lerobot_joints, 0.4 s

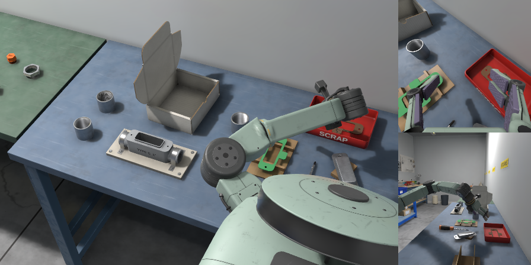R joints -69 109 85 109 110 88 -91, 781 210 97, 43 48 -76, 75 -66 1, 100. Torso joints 591. Base. Camera -361 -51 1249, 60 33 -72, 44 -90 -5
{"j1.pos": -68.7, "j2.pos": 109.2, "j3.pos": 84.6, "j4.pos": 109.0, "j5.pos": 110.4, "j6.pos": 88.5, "j7.pos": -91.0, "grip.pos": 84, "t1.pos": 590.8, "forward.pos": 0.0, "left.pos": 0.0, "turn_left.pos": 0.0}

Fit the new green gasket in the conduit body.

{"j1.pos": -93.5, "j2.pos": 101.7, "j3.pos": 77.6, "j4.pos": 123.8, "j5.pos": 110.1, "j6.pos": 68.1, "j7.pos": -60.1, "grip.pos": 83, "t1.pos": 590.8, "forward.pos": 0.0, "left.pos": 0.1, "turn_left.pos": 0.0}
